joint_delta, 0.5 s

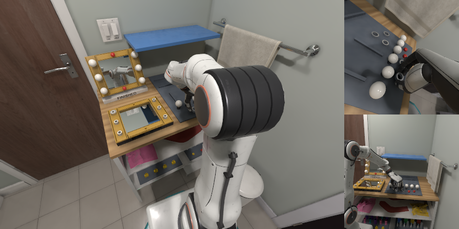R joints 9 7 111 -61 73 78, 545 -198 33, -1 1 -100, 5 -100 -1, 25, tips 21 43 176, 33 90 178, 9 90 178, -14 57 88, -30 57 79. Torso joints 335. Base. Head -20 45. Camera 18 128 584, 67 -24 -71, -34 -94 0

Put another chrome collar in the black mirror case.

R460418545512491428485t501508498i499497499m500496498r500502493l500502496 B500500500 E500500
